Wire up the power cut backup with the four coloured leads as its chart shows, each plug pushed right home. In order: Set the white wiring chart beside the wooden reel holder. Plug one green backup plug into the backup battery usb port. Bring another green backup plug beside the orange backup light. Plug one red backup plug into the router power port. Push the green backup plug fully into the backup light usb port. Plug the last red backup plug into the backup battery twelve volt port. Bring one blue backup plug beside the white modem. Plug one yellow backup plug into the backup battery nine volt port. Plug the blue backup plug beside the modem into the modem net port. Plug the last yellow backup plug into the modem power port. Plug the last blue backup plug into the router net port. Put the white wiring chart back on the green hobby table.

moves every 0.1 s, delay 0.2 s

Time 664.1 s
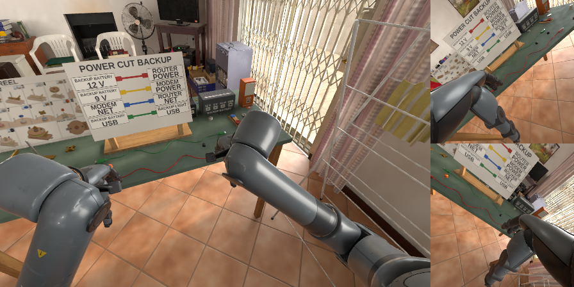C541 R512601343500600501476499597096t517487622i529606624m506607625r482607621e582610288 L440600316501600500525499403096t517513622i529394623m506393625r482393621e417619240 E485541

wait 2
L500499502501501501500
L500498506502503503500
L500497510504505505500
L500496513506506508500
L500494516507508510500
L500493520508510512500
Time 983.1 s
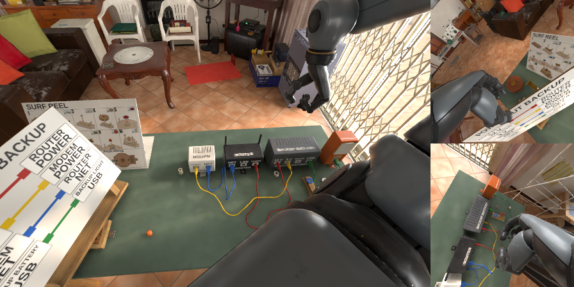C550 R566585363454589501585544472006t517530608i525562609m506544575r487540566e583494289 L383566301525597493593474475039t517481624i526426624m506425625r485425621e389509208 E465550

R522470512505489484500e503501495
R522470512505490485500e504501494 L500500499
R522470513506490485500e506501493
R523471513507489485500e508502491
R523471512508489486500e509503489
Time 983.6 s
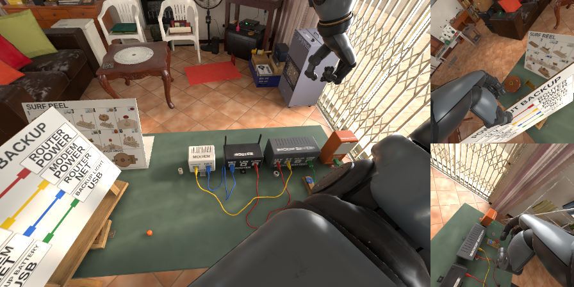C550 R579568369481598503598519492006t517530608i525562609m506544575r487540566e585494286 L383566302525596493593474475040t517482624i526425624m506425624r485425621e389509209 E465550

R518477509507492489500e507503491
R508489504
hold
hold
hold
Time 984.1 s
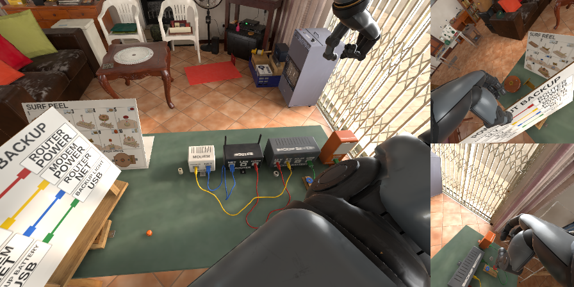C550 R587559373496599510600504504006t517530608i525562609m506544575r487540566e587495283 L383566302525596493593474475040t517482624i526425624m506425624r485425621e389509209 E465550

hold
hold
R500501499
hold
hold
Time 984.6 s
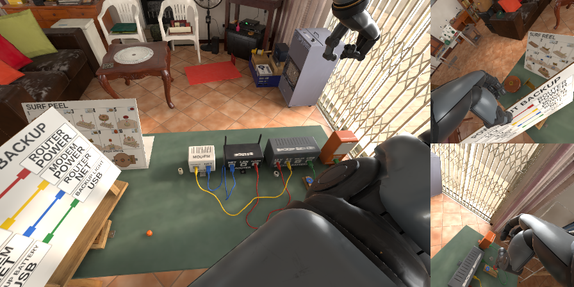C550 R587559373496599510600504504006t517530608i525562609m506544575r487540566e587495283 L383566302525596493593474475040t517482624i526425624m506425624r485425621e389509209 E465550

hold
L500513495
L501526491
L503532491
L505531494
L506529496500499500500
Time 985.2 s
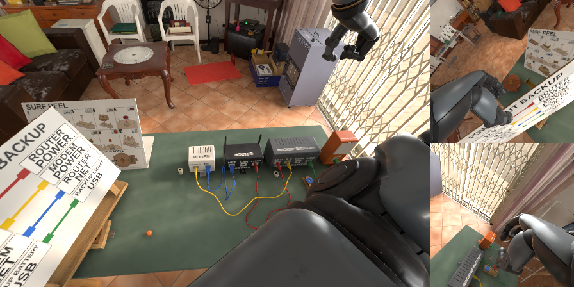C550 R587560373496599510600504504006t517530608i525562609m506544575r487540566e587495283 L383573300525596493593474475040t517482624i526425624m506425624r485425621e388511207 E465550

L506524498
L504514500
L502504500
hold
hold
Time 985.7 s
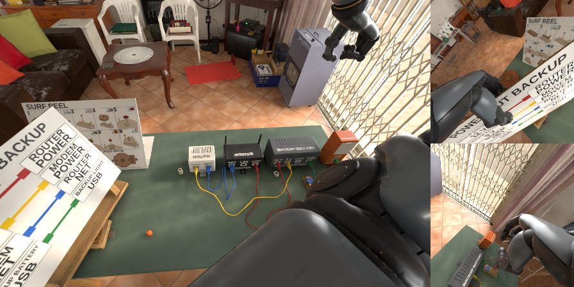C550 R587560373496599510600504503006t517530608i525562609m506544575r487540566e587495282 L386585298525596493593474475040t517482624i526425624m506425624r485425621e387513208 E465550

hold
hold
Lt500494500i500504500m500505500r500505500
hold
Lt500494500i500504500m500505500r500505500
Lt500495500i500504500m500505500r500505500
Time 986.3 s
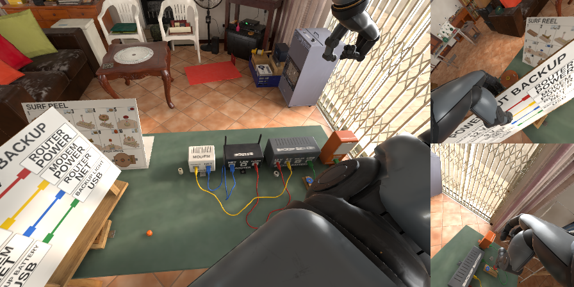C550 R587560373496599510600504503006t517530608i525562609m506544575r487540566e587495282 L386585298525596493593474475035t517479624i526427624m506427625r485427621e387513208 E465550

Lt500496500i500504500m500505500r500505500
Lt500496500i500504500m500505500r500505500
Lt500496500i500504500m500505500r500505500
Lt500495500i500504500m500505500r500505500
Lt500495500i500504500m500505500r500505500
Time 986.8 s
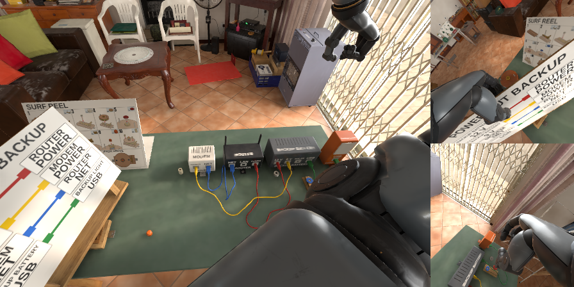C550 R587560373496599510600504504006t517530608i525562609m506544575r487540566e587495283 L386585298525596493593474475021t517472624i525433624m506435625r486435621e387513208 E465550

Lt500495500i500504500m500505500r500505500
Lt500495500i500504500m500505500r500505500
Lt500495500i500504500m500505500r500506500
Lt500495500i500504500m500505500r501506500
Lt500495500i500504500m500506500
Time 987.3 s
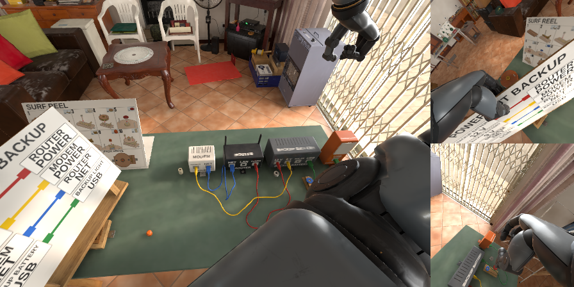C550 R587560373496599510600504503006t517530608i525562609m506544575r487540566e587495283 L386585298525596493593474475007t517465624i525439624m506442625r487443621e387513208 E465550

Lt500499499i500504500m500500499r500500499
Li500505500m500499499
L500500500i500505500
Lt501491497i500503498m500503499r500501500
Lt503475490i499511494m500508497r500502499
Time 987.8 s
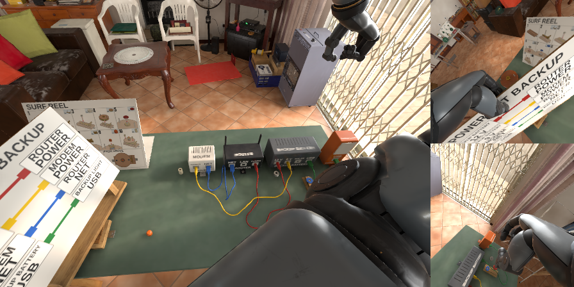C550 R587560373496599510600504503006t517530608i525562609m506544575r487540566e587495283 L386585298525596493593474475002t517463624i524445625m506444625r487445621e387513208 E465550

Lt505462481i499519490m500512495r500504498
Lt506461478i498521489m500513494r500506497
Lm500513493
L505499499501500502500i498522489
L513497497501500504500e503493497
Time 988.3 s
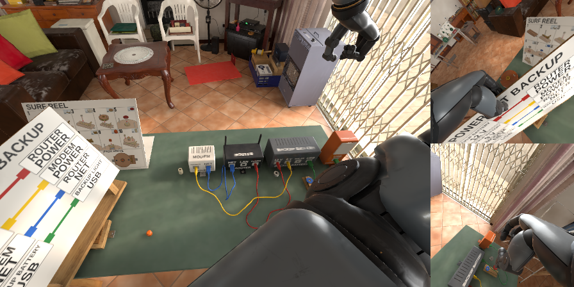C550 R587560373496599510600504504006t517530608i525562609m506544575r487540566e587495282 L386585298525597493593474475000t516459623i524445624m506446625r487446620e387513208 E465550

L520494495502500506500r500505498e505491499
L522492495502500507500
L517487496501500505500
L508479498
L502473499
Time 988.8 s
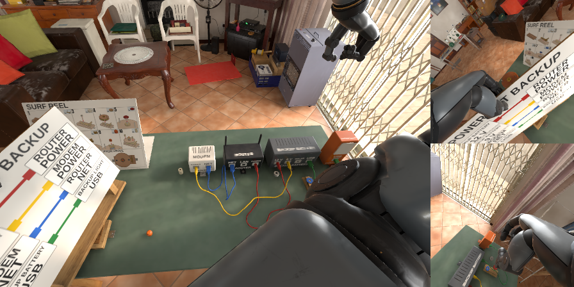C550 R587560373496599510600504503006t517530608i525562609m506544575r487540566e587495282 L394583296516599496595483474000t516459623i524445624m506446624r487446620e389510207 E465550

L500467500
L500472500
L500485500
hold
L500499500
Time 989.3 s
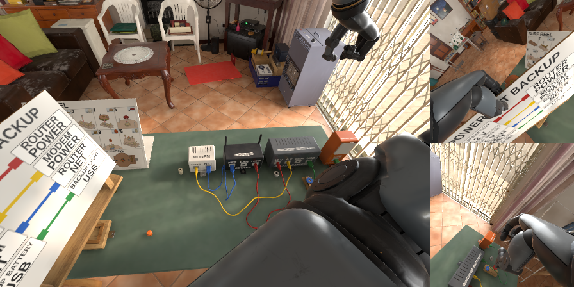C550 R587560373496599510600504503006t517530608i525562609m506544575r487540566e588495283 L395570296516599496595484474000t516459623i524445624m506446624r487446620e390508205 E465550

hold
L508497501
L522493503t507464479i498523488m500514492
L533492507500504500500e506489512
L538495510500511500500e506490513
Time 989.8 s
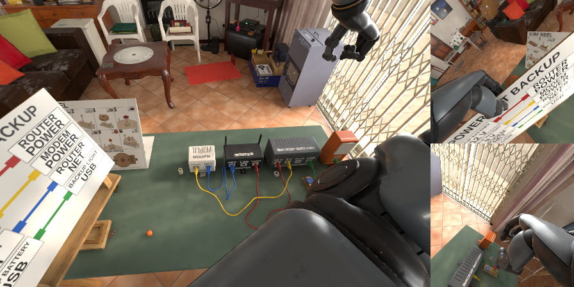C550 R587560373496599510600504504006t517530608i525562609m506544575r487540566e588495283 L397569296516599496595484475000t516459623i524445624m506446624r487446620e391507206 E465550

L540497513500517499500e505493513
L539499514500519499500e504495515
L538499513500518498500e504495517
L538500513500518498500e505495518
L538500514500518499500
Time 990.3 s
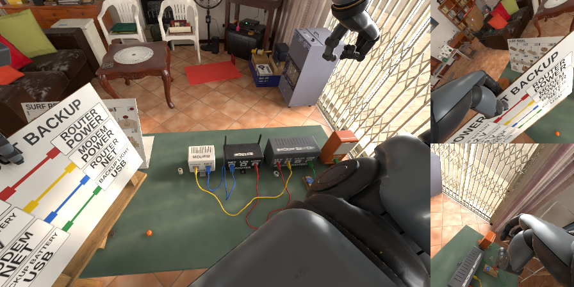C550 R587560373496599510600504503006t517530608i525562609m506544575r487540566e587495282 L417568302515599492586483452000t517459623i524445624m506446624r487447620e393503214 E465550

L539500515500519499500
L539500515500518499500
L539500514500518498500
L539500514500518498500
L538500514500519499500e510498523
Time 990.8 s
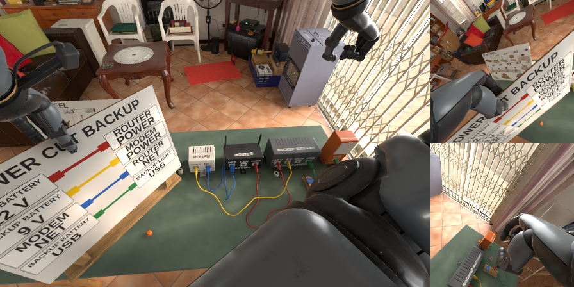C550 R587560373496599510600504503006t517530608i525562609m506544575r487540566e587495282 L438569309513598487564481426000t517459623i524445624m506446624r487447620e397501226 E465550

L538500514500518499500e512498524
L539500514499518499500e512500525
L539500514499518499500e512503526
L538500515500518499500e512505526
L538502515500518498500e513506526
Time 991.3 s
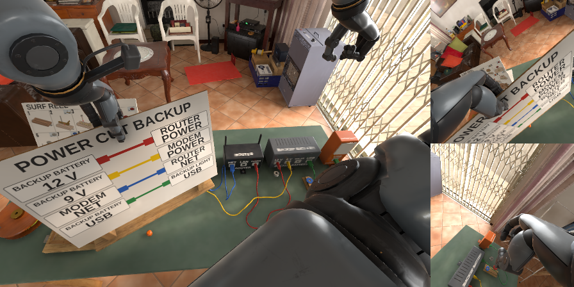C550 R587560373496599510600504503006t517530608i525562609m506544575r487540566e587495282 L459570317509598481535479409000t517459623i524445624m506446624r487448620e403501240 E465550

L537505515499518499500
L534509517499517499500
L531513518500516499500
L523518517500511499500
L513520515500505500500
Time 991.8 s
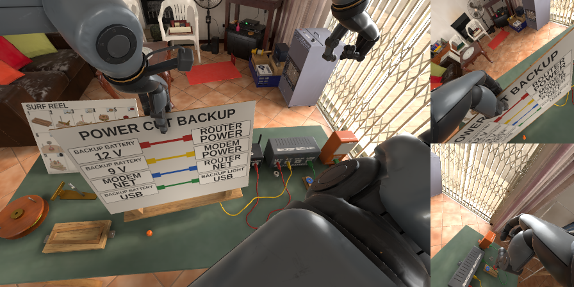C550 R587560373496599510600504503006t517530608i525562609m506544575r487540566e587495282 L479573325504597477503477403000t517459623i524445624m506446624r487447620e412507255 E465550

L505516510
L500507504
L499500500
hold
hold
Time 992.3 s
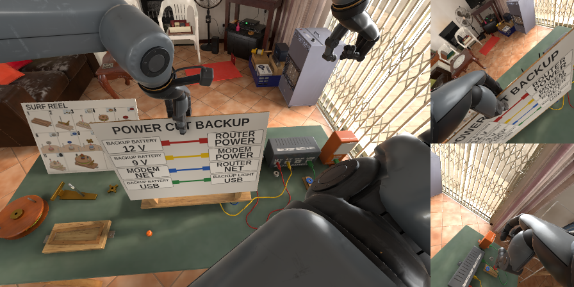C550 R587560373496599510600504504006t517530608i525562609m506544575r487540566e587495282 L484581331502597477496477403000t517459623i524445624m506446624r487447620e415511261 E465550

hold
hold
L503503496499500500500
L506507492498500500500
L508510491497501500500
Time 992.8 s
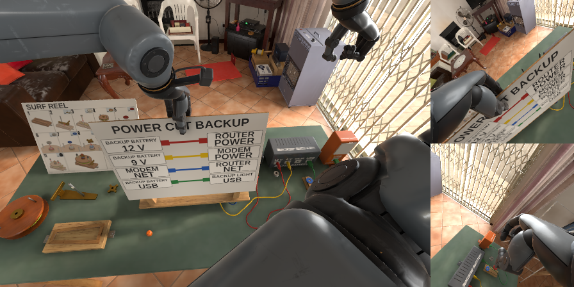C550 R587560373496599510600504503006t517530608i525562609m506544575r487540566e587495282 L484581330502597477496477403000t517459623i524445624m506446624r487447620e415511261 E465550

L507510492t506464480m500514492r500502499
L505511495
L502511499499500500500e503501503
L500510502
R500500500 L499507504499500500500
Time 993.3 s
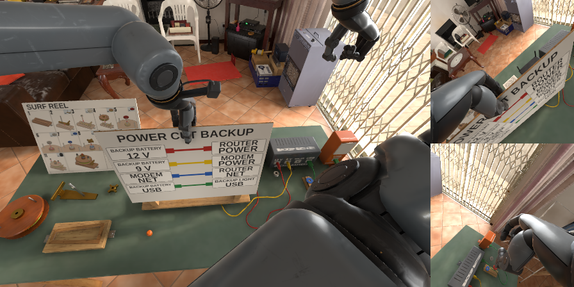C550 R587560373496599510600504503006t517530608i525562609m506544575r487540566e587495283 L488587327502597475495475403000t517460623i524445624m506446624r487448619e416512263 E465550

L499503503499500500500
L500500502499500500500
L500499501
hold
hold
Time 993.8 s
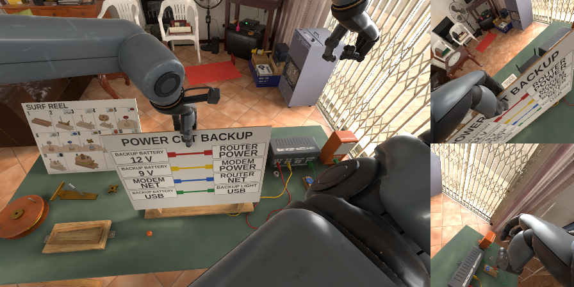C550 R587560373496599510600504503006t517530608i525562609m506544575r487540566e587495282 L487590328502596473495473404000t517460623i524445624m506446624r487447620e417514264 E465550

L500502500
L500504500
hold
hold
hold
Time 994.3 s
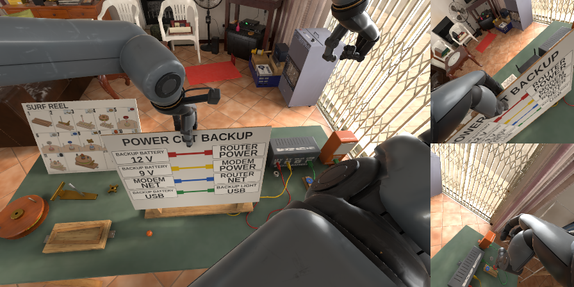C550 R587560373496599510600504503006t517530608i525562609m506544575r487540566e587495283 L487590329502596473495473404000t517460623i524445624m506446624r487447620e417514264 E465550

hold
L500503500t503481492i499512495m500507496r500501500
Lt500499500i500501500m500501500r500501500
Lt500501500i500499500m500499500r500499500
Lt500501500i500498500m500498500r500498500
Lt500500499i500497500m500497500r500497500
Lt500501499i500497500m500497500r500496500
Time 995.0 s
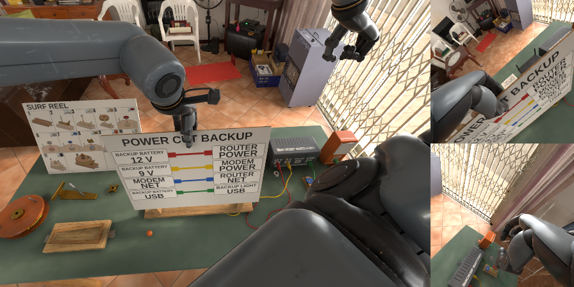C550 R587560373496599510600504504006t517530608i525562609m506544575r487540566e587495283 L487591329502596473495473404001t517463624i524444624m506446624r487447620e417514265 E465550

Lt500508499i501492500m500492500r499491501
Lt500516499i501487500m500487500r499487501
Lt500513500i501490500r499489501
Lt500507501r499493500
Lt500501501
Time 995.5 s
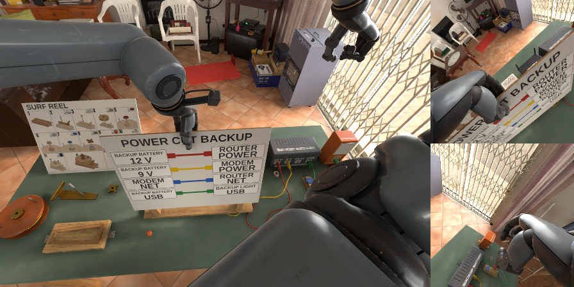C550 R587560373496599510600504504006t517530608i525562609m506544575r487540566e587495282 L487591328502596473495473404023t517474623i525433624m506434624r486435621e417514264 E465550

hold
L500494501r500499500
L500485503
L499476506
L499471508
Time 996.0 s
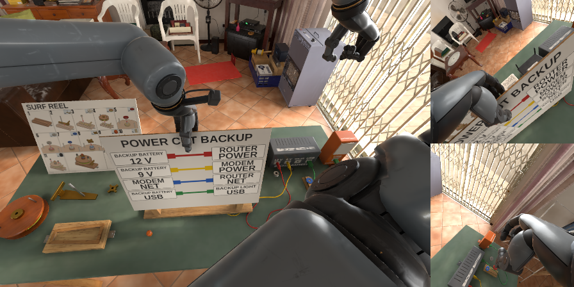C550 R587560373496599510600504503006t517530608i525562609m506544575r487540566e587495282 L487589329502596473495473404030t517477624i526430624m506430624r485430621e417513264 E465550

L499468509
L499468509
L499475507
L500488503
hold
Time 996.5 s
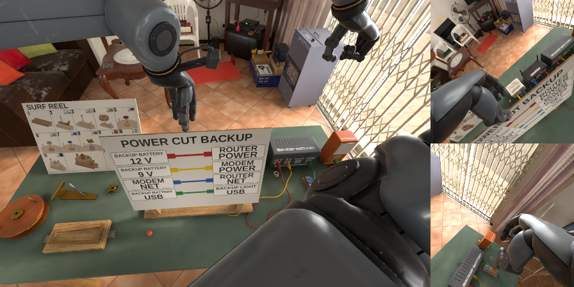C550 R587560373496599510600504503006t517530608i525562609m506544575r487540566e587495282 L487573333502596473495473404030t517477624i526430624m506430624r485430621e419510263 E465550

hold
hold
L489491492
L478483483500499500500e482489479
L470483477500495500500
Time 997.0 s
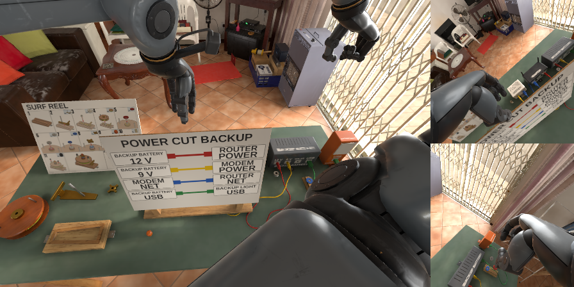C550 R587560373496599510600504503006t517530608i525562609m506544575r487540566e587495282 L485571332502596473495473404030t517477624i526430624m506430624r485430621e417509261 E465550

L467487474501490500500
L467492475501485500500
L468495476501482500500
L469497477501481500500
L470499477501481500500e486492467
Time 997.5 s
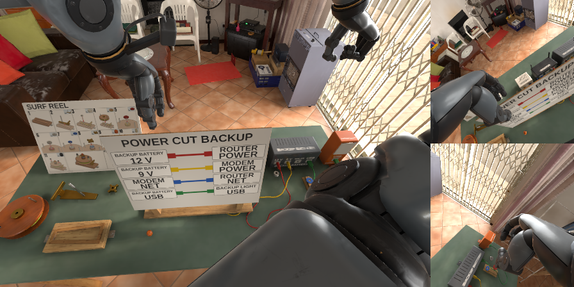C550 R587560373496599510600504504006t517530608i525562609m506544575r487540566e588495283 L469564320508597476515475404030t517477624i526430624m506430624r485430621e405504246 E465550

L469500476501481500500e488493467
L469500476501481500500e489495468
L469500476501481501500
L469499476501481501500
L469500476501481501500
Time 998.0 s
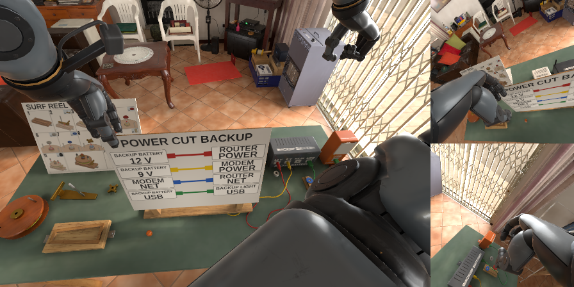C550 R587559373496599510600504503006t517530608i525562609m506544575r487540566e588495283 L452564308516597483547478415030t517477624i526430624m506430624r485430621e398501228 E465550

L470500477501482501500
L470500477501482501500
L470500476501481501500e496502471
L470500476501481502500
L470500476501481502500
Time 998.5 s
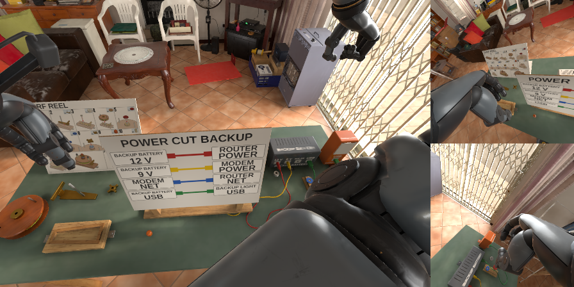C550 R587560373496599510600504503006t517530608i525562609m506544575r487540566e587495282 L436564296519598492574480436030t517477624i526430624m506430624r485430621e393503211 E465550

L470500477501481502500
L470500477500481502500
L469500476500481502500
L470500476500481502500
L470500477500481502500
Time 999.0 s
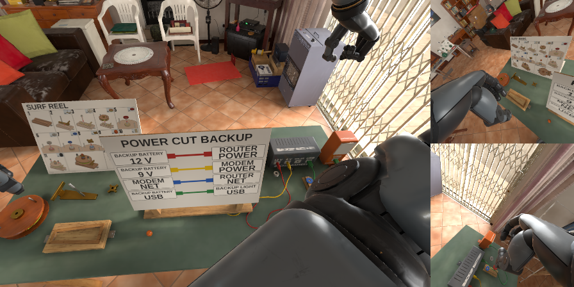C550 R587560373496599510600504503006t517530608i525562609m506544575r487540566e587495282 L419564283518598501593484466030t517477624i526430624m506430624r485430621e391508196 E465550

L470500477500481502500
L470500476500481502500
L470501476500481502500
L470500477500481502500
L470500477500481502500
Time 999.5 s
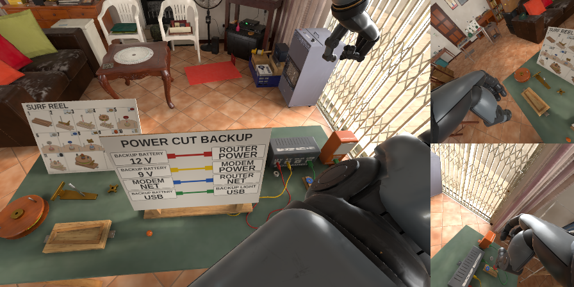C550 R587560373496599510600504503006t517530608i525562609m506544575r487540566e587495282 L403564271513599508599487500030t517477624i526430624m506430624r485430621e391515184 E465550

L470500477500481502500
L470500477499481502500
L470501477499481502500
L470502477499481502500
L471505477499481502500
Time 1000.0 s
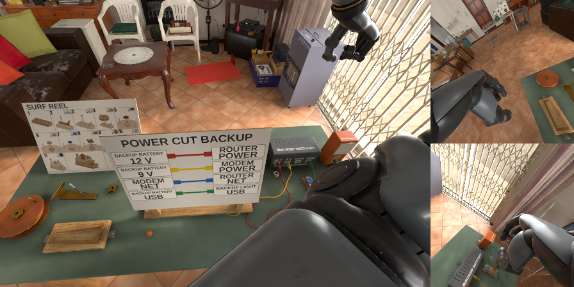C550 R587560373496599510600504504006t517530608i525562609m506544575r487540566e587495283 L386564259507599511593490535030t517477624i526430624m506430624r485430621e392521175 E465550

L472508477499481502500
L473513479499481503500
L474518480499481502500
L478523483499482502500
L480526485499481502500
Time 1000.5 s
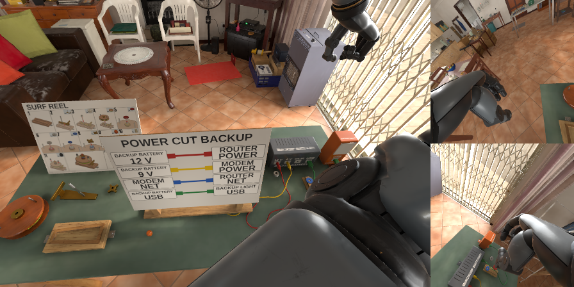C550 R587560373496599510600504504006t517530608i525562609m506544575r487540566e587495283 L370570248500599511575493566030t517477624i526430624m506430624r485430621e394525171 E465550

L484530488499481502500
L487531491499483502500
L493520494499489501500
L498506498
hold
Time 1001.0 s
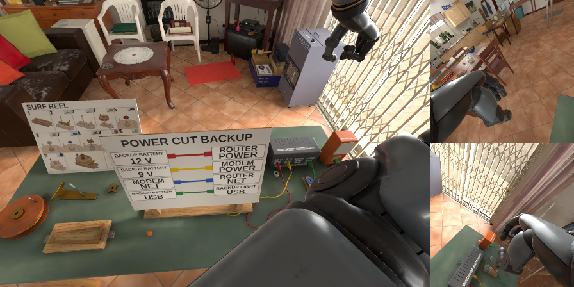C550 R587560373496599510600504504006t517530608i525562609m506544575r487540566e588495282 L362584242494599508552496586030t517477624i526430624m506430624r485430621e392525173 E465550

L501499500
hold
hold
hold
hold
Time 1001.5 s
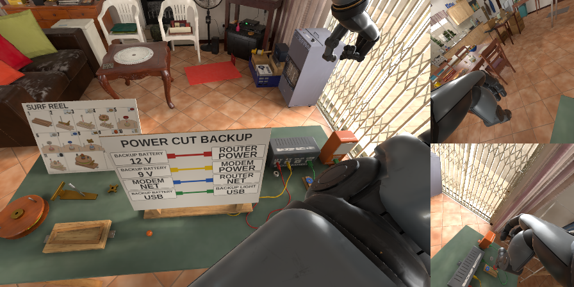C550 R587560373496599510600504503006t517530608i525562609m506544575r487540566e587495283 L362584242494599508551496586030t517477624i526430624m506430624r485430621e392525173 E465550

hold
hold
hold
hold
hold
